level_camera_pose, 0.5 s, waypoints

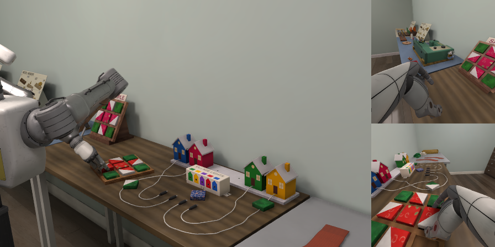R -393 704 1721, 51 81 27, 44 2 -90, 33, tips 13 17 134, 17 84 135, 7 48 68, -11 46 60. L -706 604 1947, 54 79 30, 52 -3 -85, 38, tips 13 -14 134, 16 -88 135, 7 -47 80, -11 -43 71. Base. Camera 745, -1 29 96, 100 5 0
R402676680551581527544502410033t500500500i500500500m500500500r500500500 L323651737554579530552497415038t500500500i500500500m500500500r500500500 B500500500

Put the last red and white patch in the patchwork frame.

R402678680551581528544503410017t501515498i501485498r500499501 L324651737t501500500i500501500r500500499
